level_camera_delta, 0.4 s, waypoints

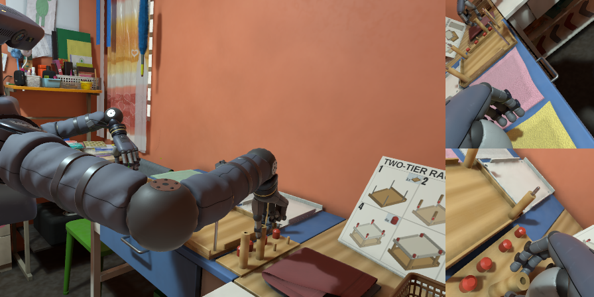R 126 346 773, 0 100 0, 46 0 89, 22, tips 15 26 124, 24 66 125, 6 62 126, -10 40 66, -21 39 60. L -363 329 1193, 0 100 0, -70 0 72, 50, tips 15 -15 124, 21 -79 125, 4 -79 125, -12 -80 122, -28 -82 109. Base. Camera 432, 1 18 98, 100 -7 0

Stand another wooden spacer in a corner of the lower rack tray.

R500500500500500500494t499502500i500494500m500498500r500500500l500500500 L500500500500500500501t500500500i500500500m500500500r500500500l500500500
